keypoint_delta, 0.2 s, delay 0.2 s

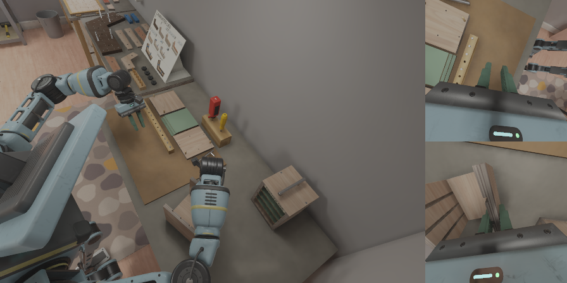R 63 813 356, 0 100 2, 62 -1 79, 15. L -243 761 636, 30 89 -34, -75 0 -66, 22. Base. Camera 944, 9 79 60, 99 -11 0

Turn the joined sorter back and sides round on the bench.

R502506502505499509486500485 L500499500 B500500500
